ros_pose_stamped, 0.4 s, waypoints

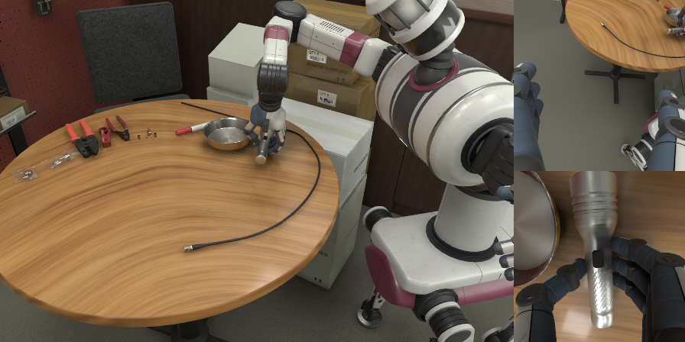R 553 -266 790, 0 -28 -96, -93 35 -10, 22, tips 0 -21 144, 23 19 146, 0 19 146, -23 19 146. L 371 406 1040, 69 -50 -52, -58 -81 2, 126, tips 0 76 145, 23 -74 147, 0 -74 147, -23 -74 147. Camera 829 780 1464, -19 -79 -58, -97 23 1
right_pose: {position: {x: 0.5534, y: -0.2665, z: 0.7898}, orientation: {x: 0.558, y: -0.818, z: 0.117, w: 0.078}}
right_gripper: {position: 0.0224}
right_thumb: {thumb_x: 0.0000, thumb_y: -0.0209, thumb_z: 0.1439}
right_index: {index_x: 0.0230, index_y: 0.0194, index_z: 0.1462}
right_middle: {middle_x: 0.0000, middle_y: 0.0191, middle_z: 0.1463}
right_ring: {ring_x: -0.0230, ring_y: 0.0187, ring_z: 0.1465}
left_pose: {position: {x: 0.3706, y: 0.4061, z: 1.0398}, orientation: {x: 0.832, y: -0.261, z: 0.463, w: 0.158}}
left_gripper: {position: 0.1261}
left_thumb: {thumb_x: 0.0000, thumb_y: 0.0757, thumb_z: 0.1449}
left_index: {index_x: 0.0230, index_y: -0.0741, index_z: 0.1465}
left_middle: {middle_x: 0.0000, middle_y: -0.0741, middle_z: 0.1465}
left_ring: {ring_x: -0.0230, ring_y: -0.0741, ring_z: 0.1465}

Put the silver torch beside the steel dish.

right_pose: {position: {x: 0.5534, y: -0.2659, z: 0.7771}, orientation: {x: 0.559, y: -0.817, z: 0.118, w: 0.077}}
right_gripper: {position: 0.0078}
right_thumb: {thumb_x: 0.0000, thumb_y: 0.0055, thumb_z: 0.1322}
right_index: {index_x: 0.0230, index_y: 0.0052, index_z: 0.1412}
right_middle: {middle_x: 0.0000, middle_y: 0.0036, middle_z: 0.1403}
right_ring: {ring_x: -0.0230, ring_y: 0.0028, ring_z: 0.1406}
left_pose: {position: {x: 0.3701, y: 0.4064, z: 1.0400}, orientation: {x: 0.832, y: -0.261, z: 0.463, w: 0.158}}
